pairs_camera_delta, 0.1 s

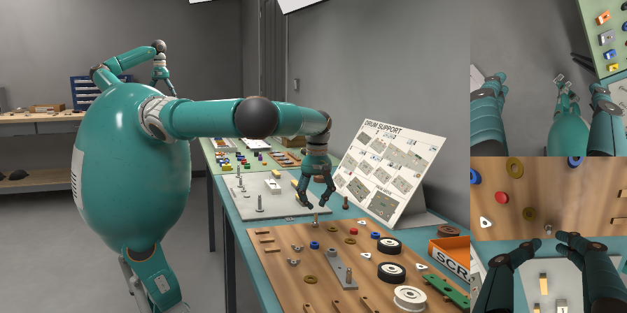R 235 134 1078, 2 97 24, -98 6 -17, 21, tips 0 -20 145, 12 19 146, -12 19 146. L -359 -288 1799, 1 97 26, 94 8 -33, 126, tips 0 75 145, 12 -74 147, -12 -74 147. Base. Camera 469, -2 -97 -24

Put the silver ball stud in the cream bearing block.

R: position x=+0 y=+11 z=+2 grip=+1 thumb thumb_x=+0 thumb_y=+0 thumb_z=+0 index index_x=+0 index_y=+0 index_z=+0 middle middle_x=+0 middle_y=+0 middle_z=+0 | L: position x=+0 y=+0 z=+0 | base forward=+0 left=+0 turn_left=+0.0
